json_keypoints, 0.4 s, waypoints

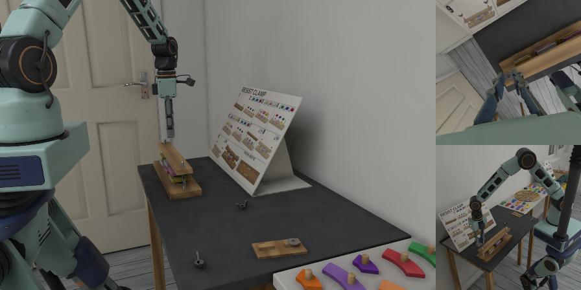R 298 441 131, 0 0 -100, 1 -100 0, 23. Base. Camera 355 -714 386, 9 96 -26, 99 -10 -3
{"arm": {"points": [297.6, 441.5, 251.1, 297.7, 462.5, 131.1, 298.2, 419.8, 131.2]}, "base": [0.0, 0.0, 0.000]}

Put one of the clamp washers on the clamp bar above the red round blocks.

{"arm": {"points": [298.3, 440.3, 246.3, 298.7, 459.4, 126.4, 299.2, 422.4, 126.2]}}
